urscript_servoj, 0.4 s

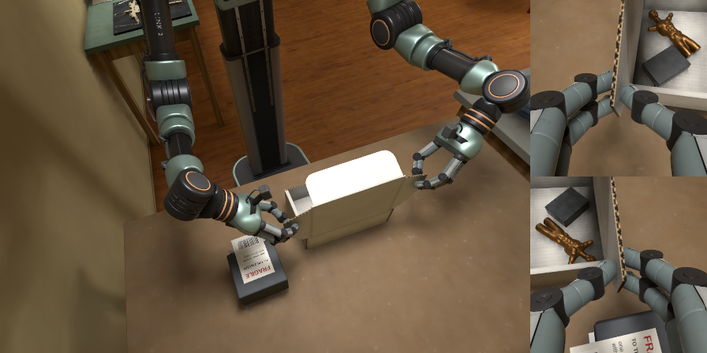R joints 23 14 77 57 -85 8, 595 -180 175, 25 68 -69, 97 -21 14, 0, tips 0 -10 146, 12 8 147, -12 7 147. L joints 34 8 61 52 -89 -3, 621 139 175, 13 -71 -69, -99 -4 -14, 0, tips 0 8 146, 12 -8 147, -12 -7 147. Torso joints 817. Base. Camera 856 -278 763, -56 14 -81, 38 92 -10
servoj([0.3969, 0.2442, 1.3441, 0.9975, -1.4803, 0.1322]) # right
rq_move(254) # right
set_thumb([0.000, -0.010, 0.146]) # right
set_index([0.012, 0.008, 0.147]) # right
set_middle([-0.012, 0.007, 0.147]) # right
servoj([0.5900, 0.1371, 1.0687, 0.9147, -1.5510, -0.0547]) # left
rq_move(255) # left
set_thumb([0.000, 0.008, 0.146]) # left
set_index([0.012, -0.008, 0.147]) # left
set_middle([-0.012, -0.007, 0.147]) # left
set_torso([0.817])
set_base([0.000, 0.000, 0.0000])

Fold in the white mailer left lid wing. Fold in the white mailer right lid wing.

servoj([0.3500, 0.2448, 1.4053, 0.9864, -1.4504, 0.2328]) # right
rq_move(255) # right
set_thumb([0.000, 0.020, 0.126]) # right
set_index([0.012, -0.015, 0.134]) # right
set_middle([-0.012, -0.018, 0.133]) # right
servoj([0.5356, 0.1371, 1.1517, 0.9083, -1.5367, 0.0527]) # left
set_thumb([0.000, -0.021, 0.126]) # left
set_index([0.012, 0.015, 0.133]) # left
set_middle([-0.012, 0.016, 0.134]) # left
set_base([0.000, 0.000, -0.0002])
